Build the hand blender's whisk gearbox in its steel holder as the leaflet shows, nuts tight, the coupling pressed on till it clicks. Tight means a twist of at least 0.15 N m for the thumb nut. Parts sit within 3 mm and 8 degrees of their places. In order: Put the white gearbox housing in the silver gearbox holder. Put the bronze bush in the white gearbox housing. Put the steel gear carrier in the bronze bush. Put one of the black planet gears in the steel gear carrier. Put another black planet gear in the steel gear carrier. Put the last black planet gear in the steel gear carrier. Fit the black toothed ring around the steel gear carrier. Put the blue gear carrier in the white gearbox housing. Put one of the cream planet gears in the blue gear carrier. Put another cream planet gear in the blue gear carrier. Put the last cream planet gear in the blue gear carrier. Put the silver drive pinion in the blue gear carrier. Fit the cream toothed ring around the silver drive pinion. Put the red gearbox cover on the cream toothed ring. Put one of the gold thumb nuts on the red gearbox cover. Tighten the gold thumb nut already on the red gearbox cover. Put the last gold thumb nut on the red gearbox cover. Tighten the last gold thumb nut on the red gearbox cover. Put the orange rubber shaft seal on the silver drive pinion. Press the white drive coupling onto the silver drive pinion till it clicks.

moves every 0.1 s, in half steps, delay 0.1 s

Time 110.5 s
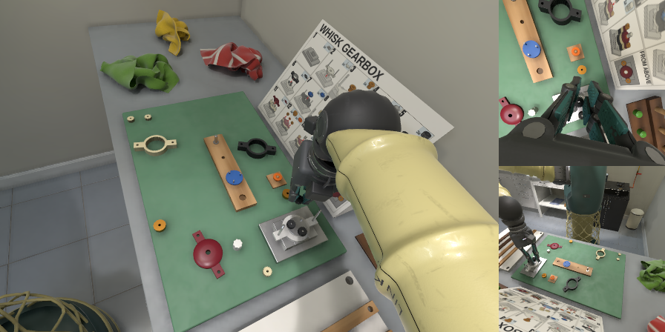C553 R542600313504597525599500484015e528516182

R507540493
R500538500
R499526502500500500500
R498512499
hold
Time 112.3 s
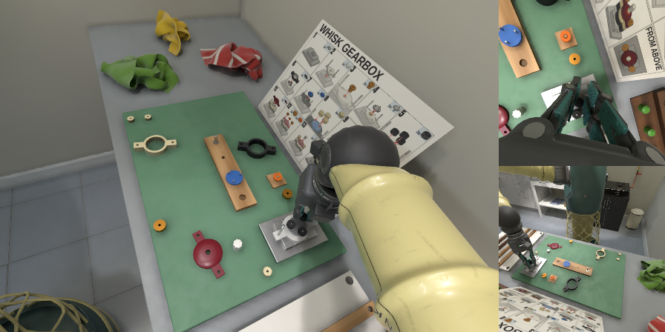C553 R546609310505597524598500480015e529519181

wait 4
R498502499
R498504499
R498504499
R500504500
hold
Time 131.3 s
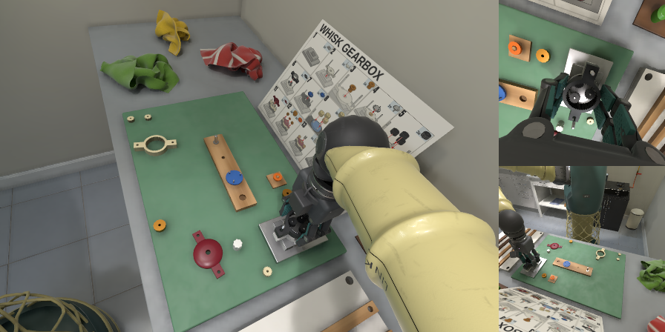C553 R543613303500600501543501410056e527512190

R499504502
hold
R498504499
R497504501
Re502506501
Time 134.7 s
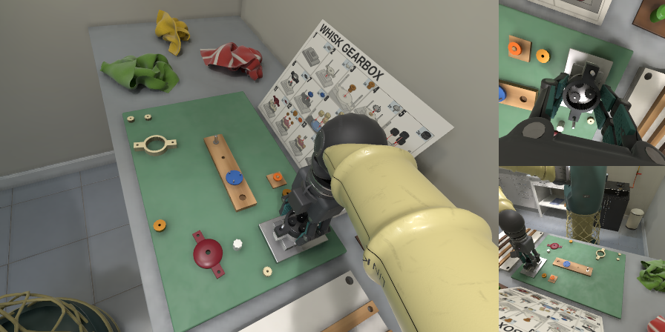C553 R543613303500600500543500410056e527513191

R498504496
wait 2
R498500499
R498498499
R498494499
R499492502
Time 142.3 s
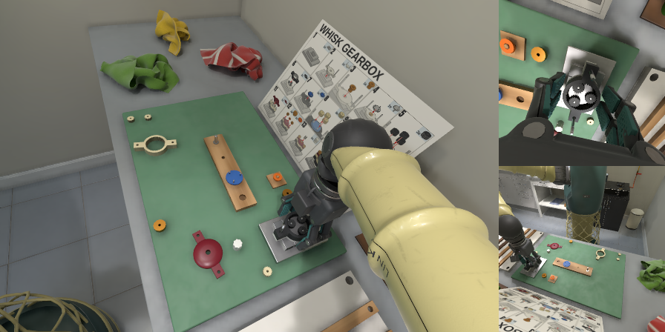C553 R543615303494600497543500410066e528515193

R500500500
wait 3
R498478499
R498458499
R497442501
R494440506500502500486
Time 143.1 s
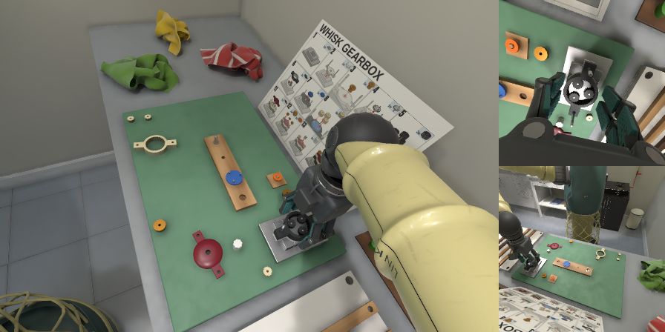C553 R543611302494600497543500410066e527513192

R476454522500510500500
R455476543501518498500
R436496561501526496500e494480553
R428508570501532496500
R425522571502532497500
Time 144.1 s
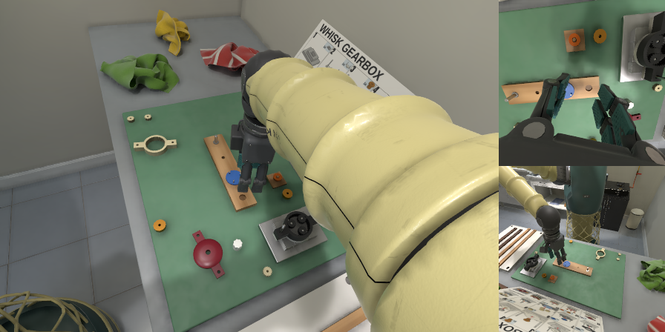C553 R515609328499600499501500400052e522502219

R474520526501510498500
R487516513501506498500
R494508506
R497502501
hold
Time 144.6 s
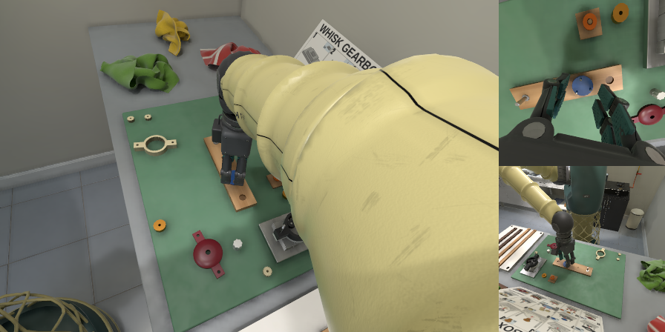C553 R508615335501600500492500400052e519502228

hold
hold
R501500498
hold
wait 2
R503512499
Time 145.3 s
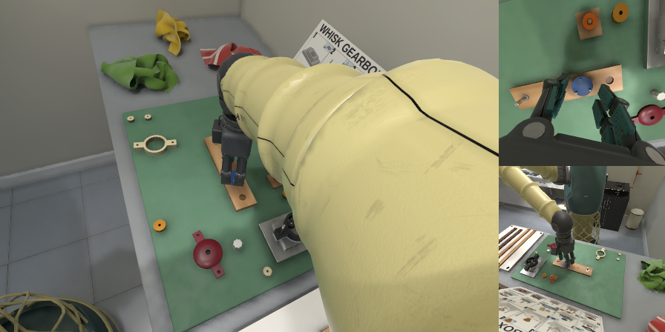C553 R508615334501600500492500400052e520502228

R506524499
R506528499
R501524498
R498514499
R499504502500502500500
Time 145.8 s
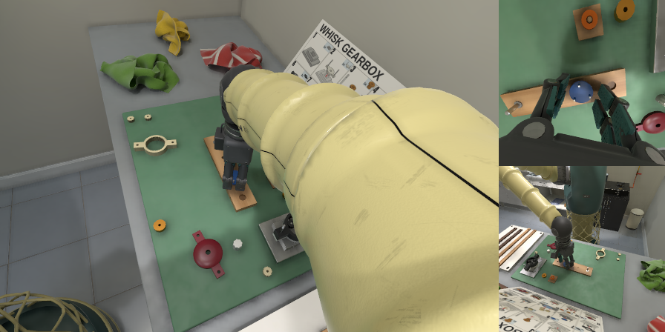C553 R509620334500600500492500400052e520505229

hold
R500498500500500500500
R500498500500500500491
R497498501
hold
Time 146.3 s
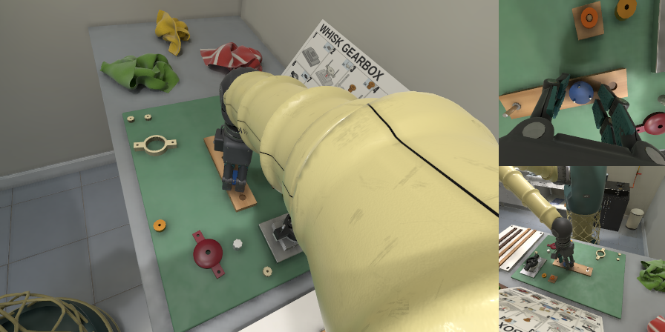C553 R509621334500600500491500400051e520505229

R499500502
R500500500500498500490
R501500498
R501500498500500500500
R500500500
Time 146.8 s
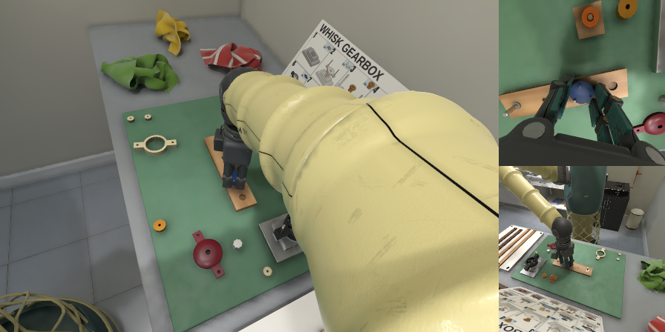C553 R509621334500600500492500400039e520505229

R499500502500500500494
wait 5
R499500502
hold
hold
R500500500
hold
R500498500
R500486500
R501472498
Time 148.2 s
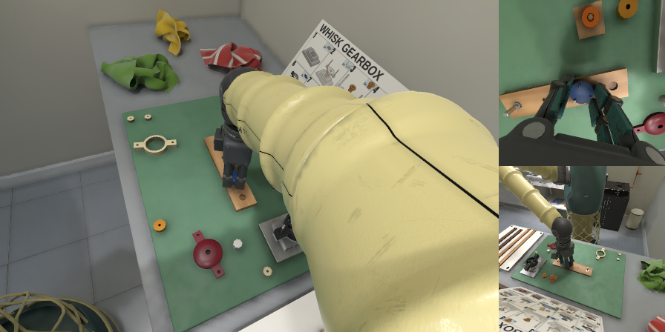C553 R509621334500600500492500400038e520505229

R507466493500498500500e503492478
R515466484500492500500
R531468470500486500500
R545464457500480500500
R554460447500474500500
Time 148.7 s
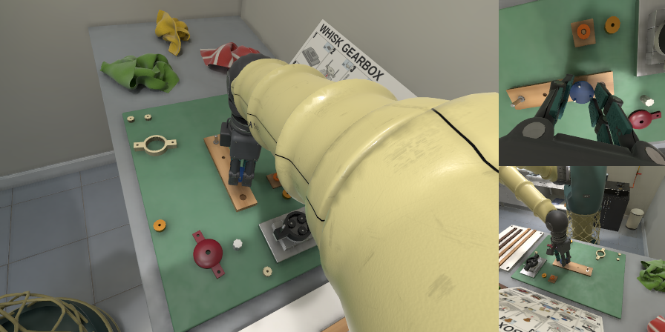C553 R513612331500600500498500400038e521503222

R560458441500472500500
R564458439497472501500
R567458438497472501500
R563468441498472499500
R560482441498472499500
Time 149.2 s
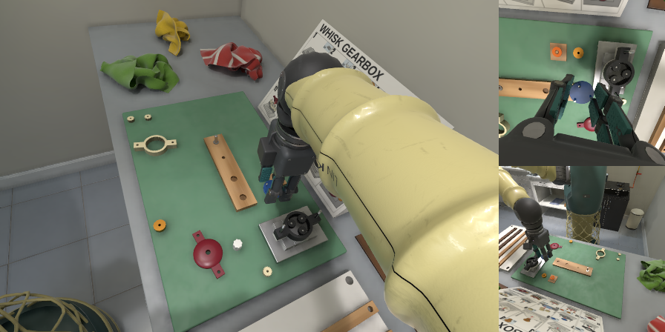C553 R530601315500600500524500403038e524503201

R552498450498476499500
R538512463500482500500
R523530479
R507540493498496499500
R500536500
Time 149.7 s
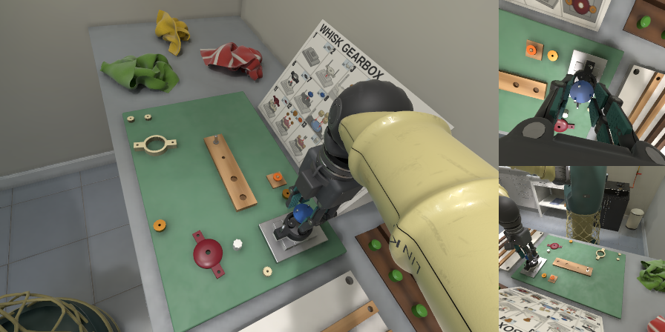C553 R543602303499600500542501409038e526508189

R499524502501500498500
R498512499
hold
hold
R498498503
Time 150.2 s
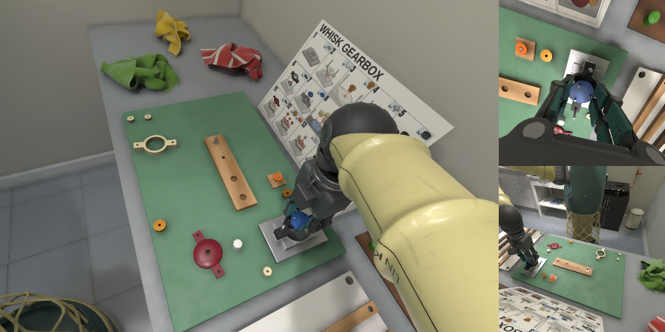C553 R543608303500600500543500410038e526510190

hold
hold
hold
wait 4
R498502499500502500500e502508497
R499504497500504500500
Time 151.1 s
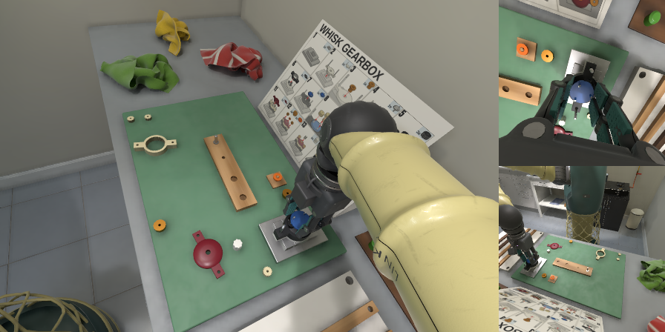C553 R543608303500600500543500410038e526510191

R499504497
R500502500
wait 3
R498500499
hold
hold
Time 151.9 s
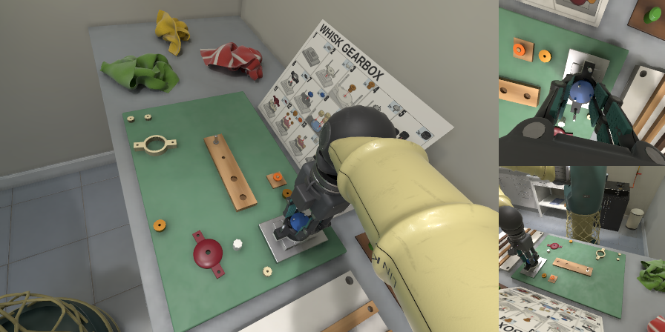C553 R543609303500600500541500409038e527511190

hold
R498506499
R498510499
R498508499
hold
hold
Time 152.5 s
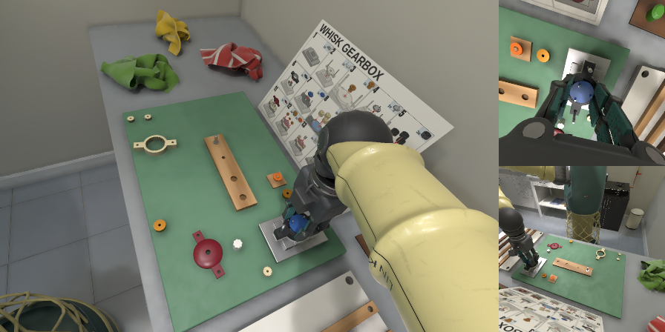C553 R543611302500600500541500409038e527512190

hold
hold
R499500502
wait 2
R499500502
R498500503
hold
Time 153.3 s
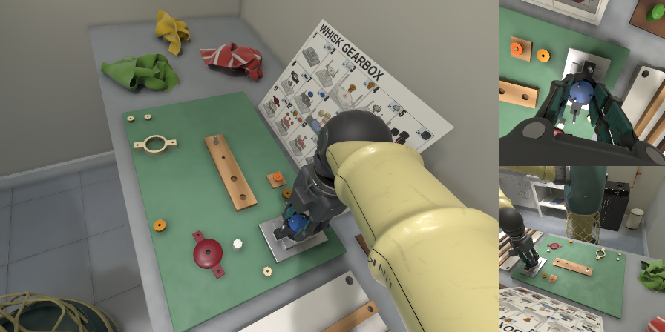C553 R543611303500600500541500409038e527512190

hold
hold
R500500500500500500510
R500500500500500500509
hold
R498498499
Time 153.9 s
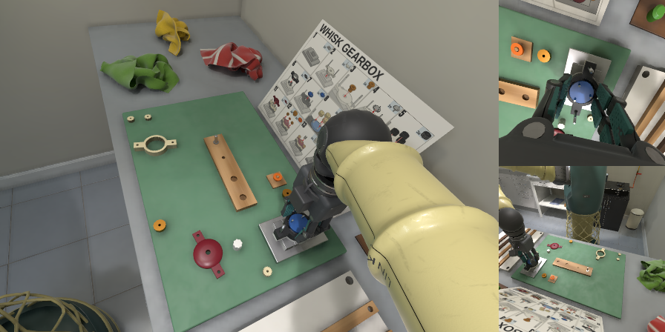C553 R543611303500600500541500409047e527512190

hold
hold
hold
hold
R500482500
R498462499500502500500
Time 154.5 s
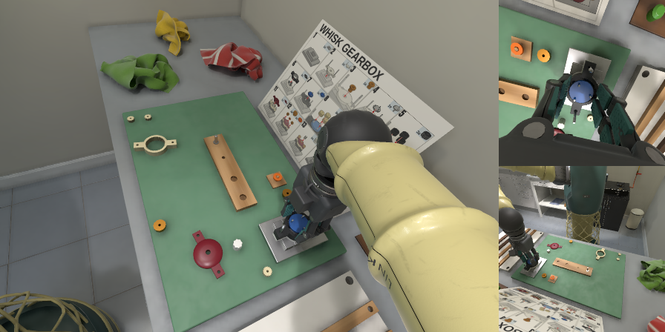C553 R543610303500600500541500409047e527512190

R492452495500506500500
R484456487500512500479
R472474477500524500500
R461492465499536502500
R458498458499540502500
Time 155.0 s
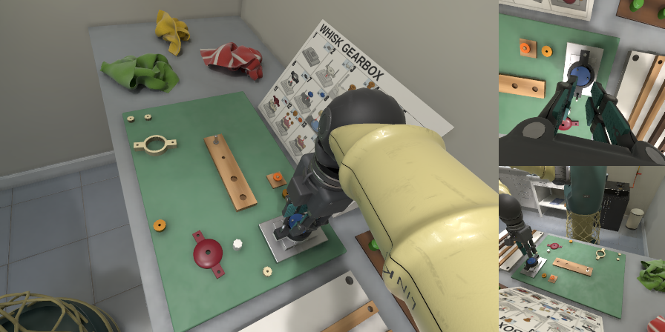C553 R538601298500600501528500404026e525507185

R456500457500540500500
R456508457500542500500
R458516458499540502500
R465540463499534502500e500514471
R473560473499526502500e506522487
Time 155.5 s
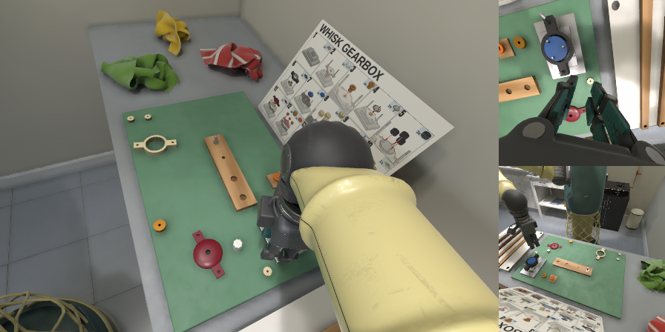C553 R527603286500600501489501401026e522505173

R482564481499518502500e508520498
R488552490500512500500e507516504
R493538493e506514506
R497524498500502500500
R498512499
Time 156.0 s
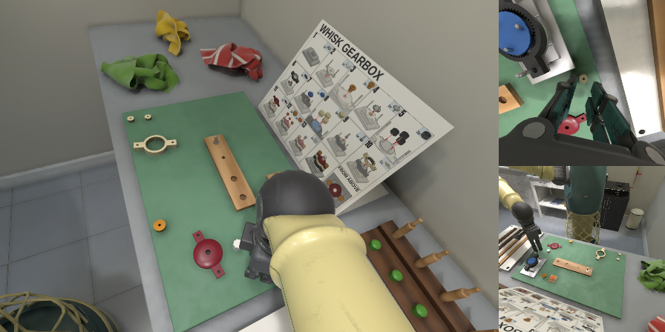C553 R523618282500600500476500403026e524510172

hold
R499498502
hold
hold
hold
hold
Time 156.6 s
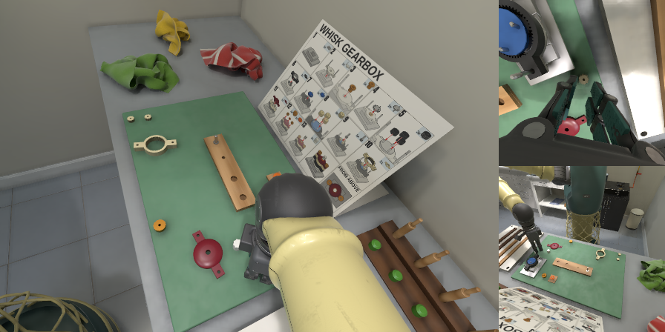C553 R523619282500600500476500403026e524511173

hold
R498510503500498500500
R497522505500496500500
R499524502
R500518500
R498510499
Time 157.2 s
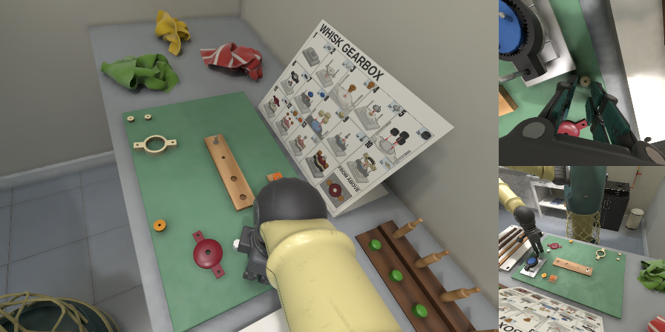C553 R523623283500600500478500402026e525512174

hold
hold
R499498502500500500493
hold
hold
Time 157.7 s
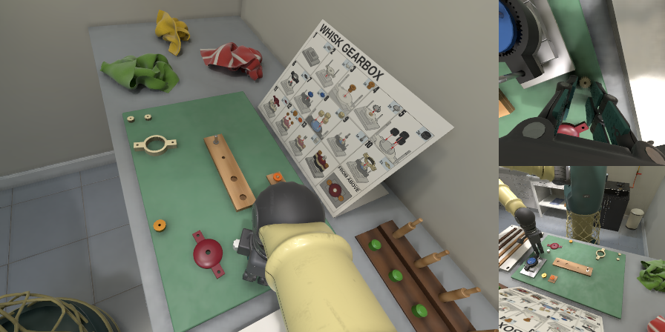C553 R523624283500600500478500402025e525512175

hold
R498500499498500499490
hold
R500500500500500500500
hold
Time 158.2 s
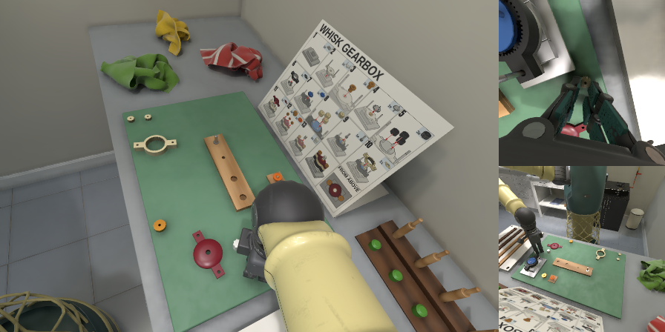C553 R523624283500600500478500402015e525512175

hold
R499500502500500500504
hold
hold
hold
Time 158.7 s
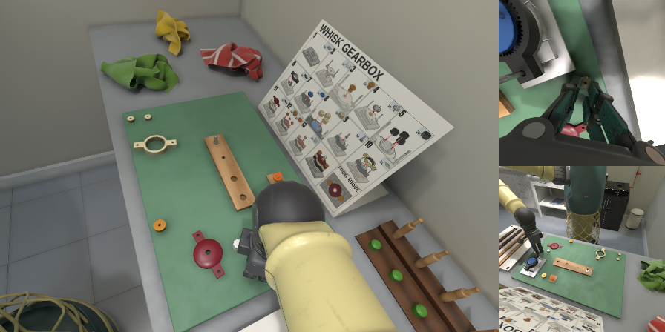C553 R523624283500600500478500402015e525512175

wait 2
R497480501
R499458502
R505442510500508500500
R511434519500518500500
R521426530500528500500
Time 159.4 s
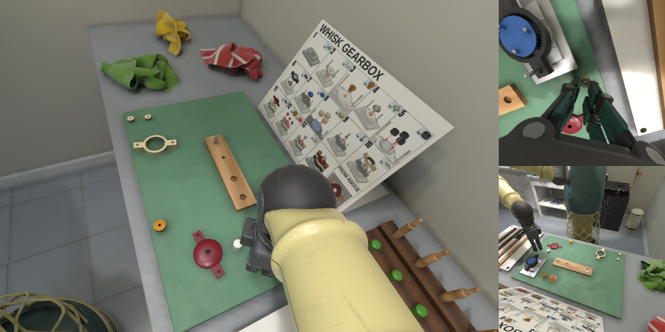C553 R524614284500600500474500404015e524509174

R529426540500536500500
R535444549500544500500e496474543
R538470556500548500500
R540490555500550500500
R540496555500550500500
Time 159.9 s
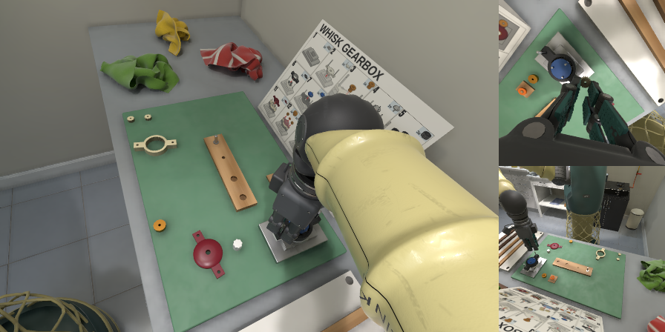C553 R533600297499600500439500421015e522501182

R537500553501550498500
R534502551501546498500
R526510541501534498500
R517522525501522498500
R507526512501510498500
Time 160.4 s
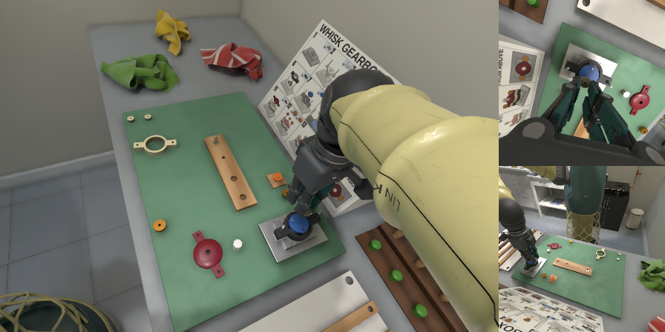C553 R542602310500600500412500452015e522499199

R502522504
R499512502500500500500
hold
hold
R498498499
R499500497
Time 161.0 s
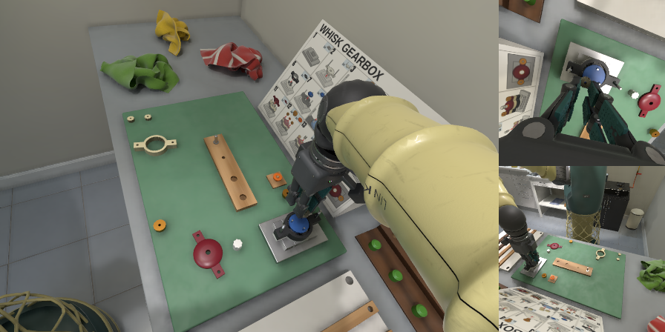C553 R542606311500600500411500454015e523500202

hold
hold
R499498497
hold
R500500500
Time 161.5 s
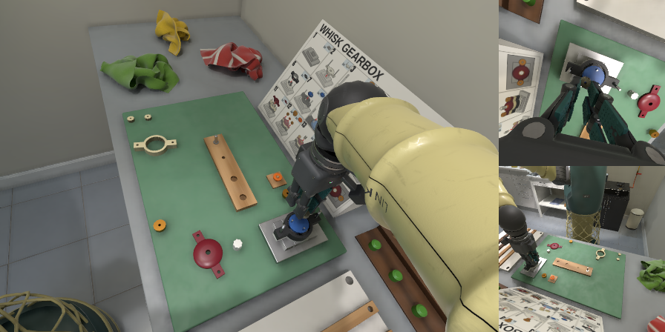C553 R543606310500600500411500454015e523500201

hold
hold
hold
hold
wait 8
R499502502
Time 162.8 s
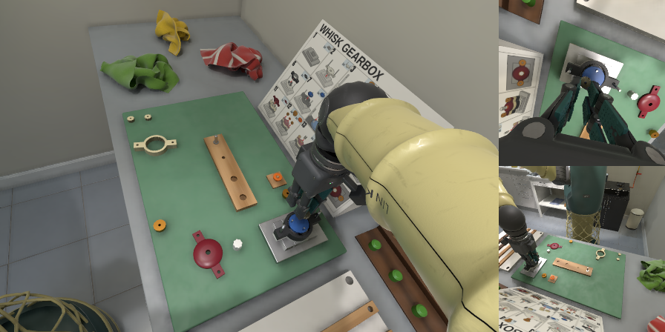C553 R543606310500600500411500454015e523500201

R499506502
R499508502
R497506501
hold
hold
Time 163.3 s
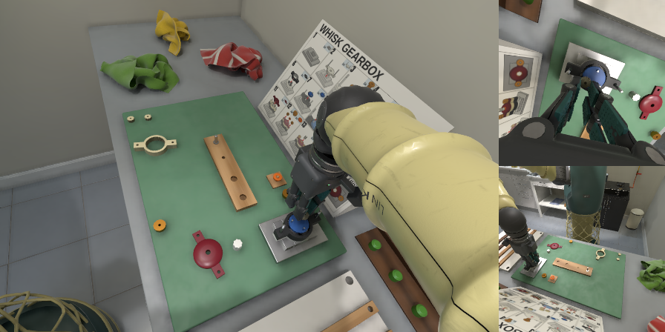C553 R543608310500600500411500454015e523501202

hold
hold
R500500500
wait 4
R499498502
R498498503
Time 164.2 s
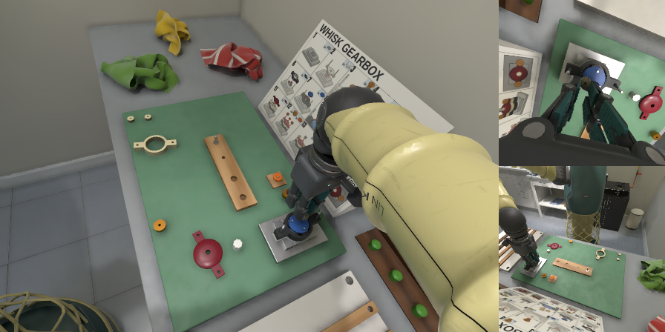C553 R543608310500600500411500454015e523501202

hold
hold
hold
R499504502
R499510502
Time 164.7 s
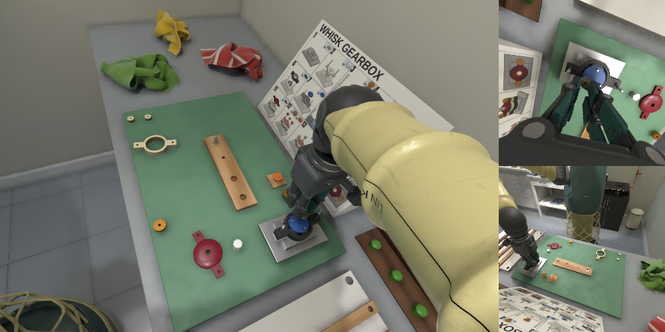C553 R542608311500600500411500454015e523501202

hold
R498502499
hold
hold
R499500502
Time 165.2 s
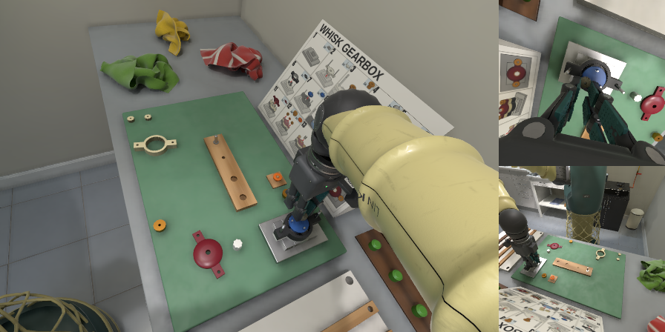C553 R542609310500600500411500454015e523501202

hold
hold
hold
R500498500
R501498498
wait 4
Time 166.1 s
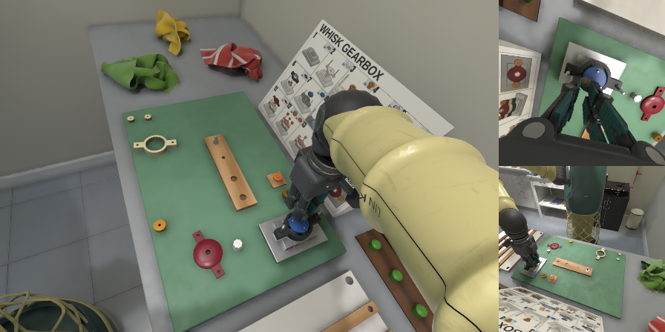C553 R543609310500600500411500454015e523501202

R497498501500500500510
R496498502500500500505
R499498502
hold
hold
hold
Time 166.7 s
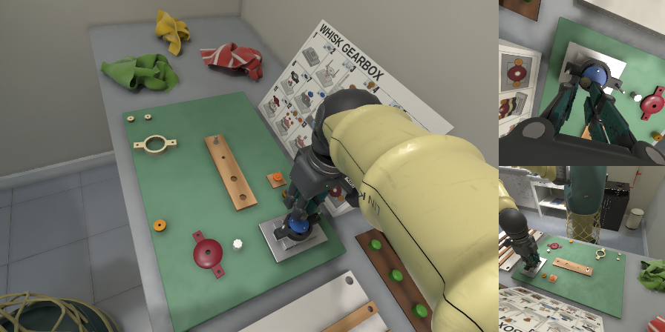C553 R543609311500600500411500454021e523501202

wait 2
R497480501
R496462502500500500505
R485460509500496500500
R466470519500492500500e495490508
R443488537500486500500e495492526
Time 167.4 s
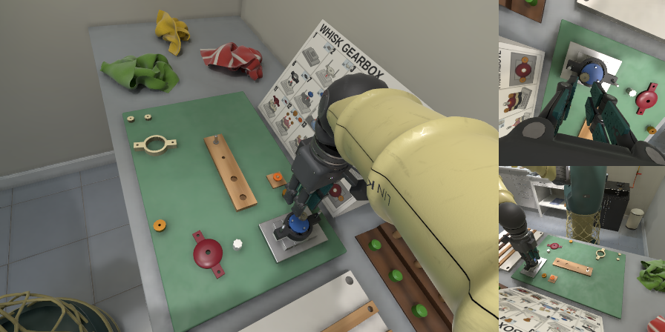C553 R541603311500600500412500453026e522499202

R423504548500482500500e493492543
R415512554500480500500e491492554
R413512553500478500500e492494557
R414512551500478500500e491494558
R413512553500478500500e488496562
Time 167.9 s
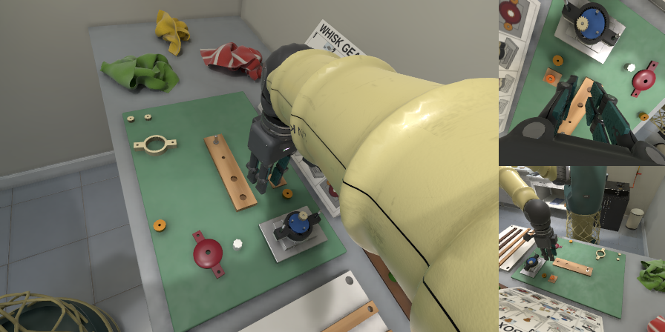C553 R521603323500600500421500439026e520496213

R415512554500478500500
R412512555500478500500
R413512553502478501500
R413510553502478501500
R414512551500480500500
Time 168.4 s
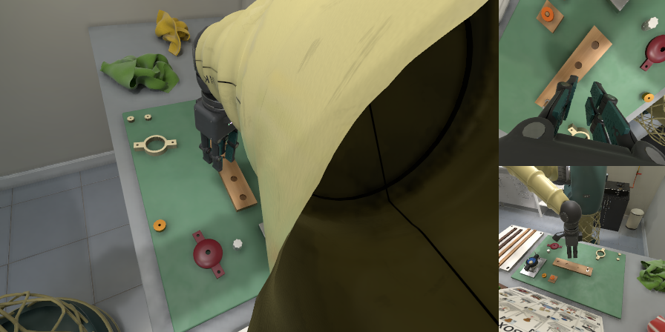C553 R497607338501600500436500423026e515495232

R413512553500480500500
R415510554502478501500
R415512554502478501500e475514567
R414512551500478500500e472516568
R414512551500478500500
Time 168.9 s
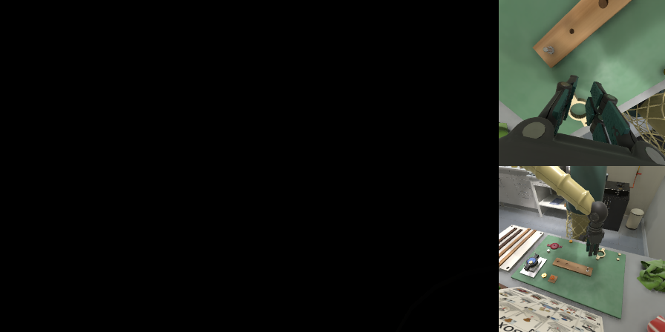C553 R473610352500600500453500412026e507496251

R413512553502478501500
R416512552502480501500
R414512551500478500500
R414512551500478500500
R418512549502480501500
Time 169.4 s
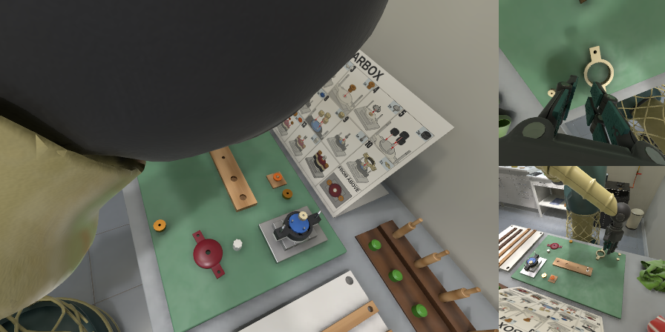C553 R449614367500600500472500404026e497500271

R427510546502482501500
R437510538500484500500
R450512529500488500500
R469512518502492501500
R485512509
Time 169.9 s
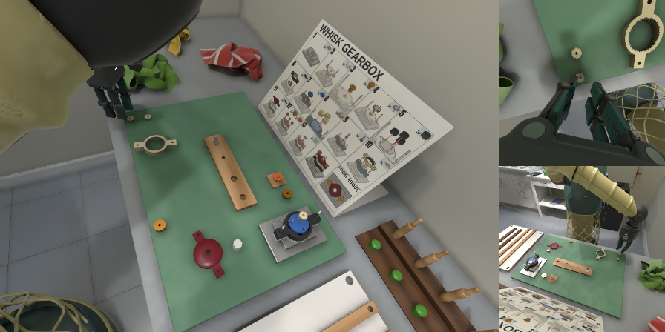C553 R430617378501600499488499401026e486505286

R493510503
hold
hold
hold
R503500499
